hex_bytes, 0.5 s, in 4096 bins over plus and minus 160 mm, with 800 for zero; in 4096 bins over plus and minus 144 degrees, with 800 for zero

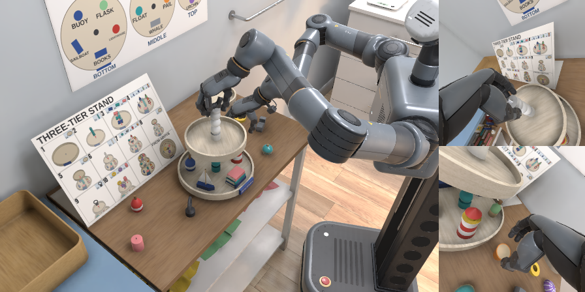R 76 898 1066, -1 100 1, -98 -1 21, 49, tips 17 14 124, 26 79 125, 6 80 124, -13 40 67. L -13 699 920, 1 100 1, 97 -1 25, 32, tips 17 -22 124, 26 -71 125, 6 -72 125, -13 -40 67. Base. Camera 970, 0 68 74, 100 0 0

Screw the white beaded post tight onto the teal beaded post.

8008008008008008007E38008008008008008008008008008008008007F37F78028037FD593E647FA7CA7FB7F1870801800869801800800800800800800
